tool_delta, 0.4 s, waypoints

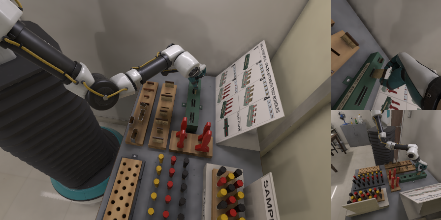R 168 621 602, 38 92 -7, 16 1 99, 17, tips 15 24 124, 15 68 125, 7 45 63, -10 43 56, -22 42 51. Base. Camera 704, 2 81 58, 100 -3 0

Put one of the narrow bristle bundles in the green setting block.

R514500535500500500484t502521494i503480493m500500500r500499500l501500500 B500500500
